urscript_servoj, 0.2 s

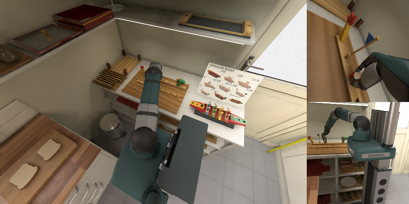R joints 71 76 50 15 -17, 307 -721 871, -15 -9 -98, 53 -85 0, 11, tips 15 28 124, 15 64 125, 7 44 72. Torso joints 730. Base. Head -65 55. Camera -29 107 1671, 24 -52 -82, -91 -42 0
servoj([1.2465, 1.3276, 0.8765, 0.2701, -0.2911])
rq_move(225)
set_thumb([0.015, 0.028, 0.124])
set_index([0.015, 0.064, 0.125])
set_middle([0.007, 0.044, 0.072])
set_torso([0.730])
set_base([0.000, 0.000, 0.0000])
set_head([-1.1343, 0.9612])

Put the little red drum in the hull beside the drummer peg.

servoj([1.2454, 1.2740, 0.9284, 0.2725, -0.2903])
rq_move(255)
set_thumb([0.016, 0.036, 0.122])
set_index([0.016, 0.056, 0.124])
set_middle([0.007, 0.044, 0.069])
set_base([0.000, 0.000, 0.0001])
